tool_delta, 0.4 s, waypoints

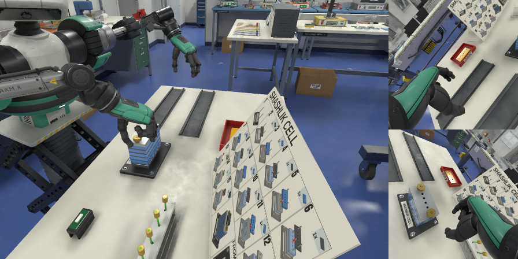R -140 354 494, 0 100 1, 92 0 40, 26, tips 15 19 124, 15 77 125, 6 44 74, -10 41 66, -21 39 60. L -39 314 912, 0 100 0, -84 0 55, 77, tips 15 -1 124, 24 -93 125, 7 -93 126, -10 -40 66, -22 -39 59. Base. Camera 496, 0 54 84, 100 0 0

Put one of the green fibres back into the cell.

R407503500500499539488t500505500i500490500m500500501r500500501l501500500 L500500500500500500501t500501500i500500500m500500500r500500499l500500500 B500500500
